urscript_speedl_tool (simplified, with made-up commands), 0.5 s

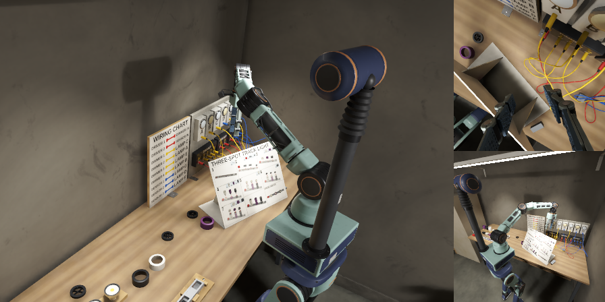R 111 723 1548, -1 99 -13, -26 12 96, 57. Base. Camera 1036, 5 48 88, 99 -10 0

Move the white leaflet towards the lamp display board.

speedl(in_tool([-0.001, -0.134, 0.011, 0.56, -0.26, -0.62]), a=5)
rq_move(150)
set_base([0.000, 0.000, 0.000])
